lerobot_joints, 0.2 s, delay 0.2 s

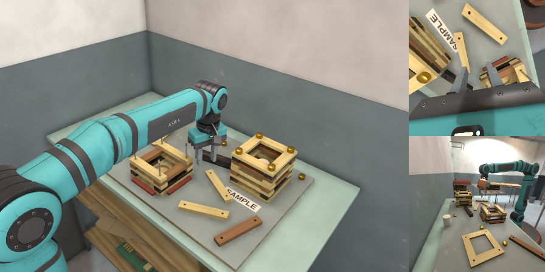R joints -12 -5 103 1 82 -65, 596 116 160, 0 1 -100, -97 23 0, 41. Base. Camera 43 -439 789, 58 59 -57, 73 -69 2
{"j1.pos": -11.9, "j2.pos": -4.7, "j3.pos": 102.6, "j4.pos": 0.6, "j5.pos": 81.9, "j6.pos": -64.9, "grip.pos": 38, "forward.pos": 0.0, "left.pos": 0.0, "turn_left.pos": 0.0}

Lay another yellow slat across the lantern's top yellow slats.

{"j1.pos": -5.7, "j2.pos": -1.8, "j3.pos": 105.7, "j4.pos": -0.1, "j5.pos": 76.0, "j6.pos": -65.8, "grip.pos": 38, "forward.pos": 0.0, "left.pos": 0.0, "turn_left.pos": 0.0}
